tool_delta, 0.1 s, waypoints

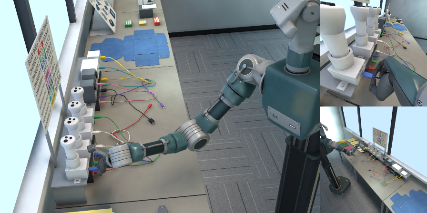R -296 1050 1092, -50 87 -2, -4 0 100, 0, tips 17 36 106, 19 55 108, 6 45 63, -10 42 56, -22 42 51. Base. Camera 1168, -3 57 82, 100 5 0

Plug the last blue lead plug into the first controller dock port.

R503499500500500500501t501503498i500497499m500500501r500500501l500499502 B501500500
